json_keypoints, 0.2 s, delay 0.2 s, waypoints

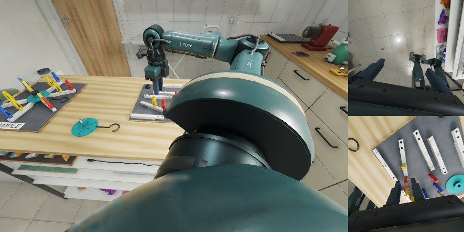R 337 -490 130, 2 0 -100, 6 -100 0, 27. L 292 320 165, 0 0 -100, 0 -100 0, 110. Base. Head -65 45. Camera 65 -73 457, 30 -64 -70, -90 -43 0
{"right": {"points": [335.1, -489.7, 250.3, 335.7, -466.4, 130.2, 338.3, -513.5, 130.4]}, "left": {"points": [292.2, 320.2, 285.0, 292.5, 254.9, 165.2, 292.4, 384.9, 164.8]}, "base": [0.0, 0.0, 0.000], "head": [-1.128, 0.781]}

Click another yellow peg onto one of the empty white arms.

{"right": {"points": [236.4, -497.9, 234.9, 230.3, -475.2, 114.9, 244.3, -520.1, 114.9]}, "left": {"points": [292.6, 319.5, 284.7, 292.7, 254.4, 164.7, 292.6, 384.4, 164.7]}, "base": [-0.1, -0.4, 0.001], "head": [-1.125, 0.781]}
